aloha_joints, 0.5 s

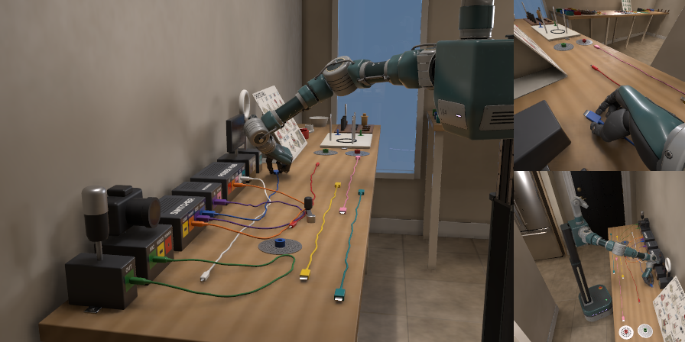R joints 83 61 -122 60 -106 91 6, 421 -635 15, 9 -51 -85, -99 -17 0, 7, tips 15 31 124, 15 63 126, 6 44 74, -10 41 66, -21 39 59. Torso joints 739. Base. Camera 708 1235 454, -11 -97 -23, -99 12 -2
[1.455, 1.068, -2.122, 1.045, -1.855, 1.580, 0.101, 0.08, 0.015, 0.031, 0.124, 0.015, 0.063, 0.126, 0.006, 0.044, 0.074, -0.010, 0.041, 0.066, -0.021, 0.039, 0.059, 0.739, 0.000, 0.000, 0.000]

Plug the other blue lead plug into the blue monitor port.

[1.486, 1.094, -2.122, 1.087, -1.868, 1.603, 0.105, 0.00, 0.017, 0.053, 0.116, 0.019, 0.040, 0.117, 0.006, 0.044, 0.071, -0.010, 0.041, 0.063, -0.021, 0.039, 0.057, 0.739, 0.000, 0.000, 0.000]
